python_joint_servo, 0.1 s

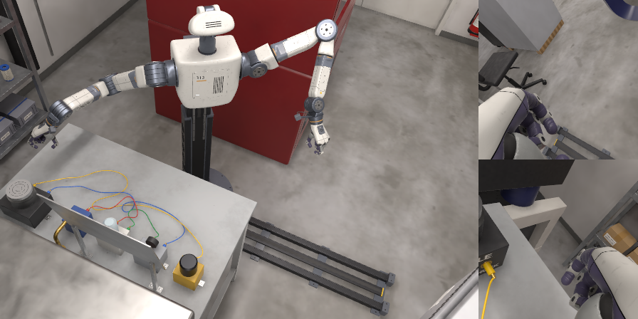R joints -46 32 72 105 29 -79 61, 123 -752 185, 16 -3 -99, -18 -98 0, 38, tips 15 11 113, 15 83 115, 6 43 74, -10 40 66, -21 39 59. L joints -4 120 -32 128 36 -24 96, 417 434 232, 3 -9 -100, -96 -27 0, 14, tips 18 -27 107, 17 -68 108, 7 -44 75, -10 -40 66, -22 -39 60. Torso joints 852. Base. Camera 1480 -372 1681, -58 24 -78, 27 96 9
right.servo_j([-0.808, 0.564, 1.258, 1.838, 0.512, -1.384, 1.064])
right.gripper.move(0.038)
right.move_thumb(0.015, 0.011, 0.113)
right.move_index(0.015, 0.083, 0.115)
right.move_middle(0.006, 0.043, 0.074)
right.move_ring(-0.010, 0.040, 0.066)
right.move_little(-0.021, 0.039, 0.059)
left.servo_j([-0.068, 2.094, -0.558, 2.234, 0.635, -0.427, 1.678])
left.gripper.move(0.014)
left.move_thumb(0.018, -0.027, 0.107)
left.move_index(0.017, -0.068, 0.108)
left.move_middle(0.007, -0.044, 0.075)
left.move_ring(-0.010, -0.040, 0.066)
left.move_little(-0.022, -0.039, 0.060)
torso.move(0.852)
base.move(0.000, 0.000, 0.000)

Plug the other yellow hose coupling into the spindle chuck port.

finish()
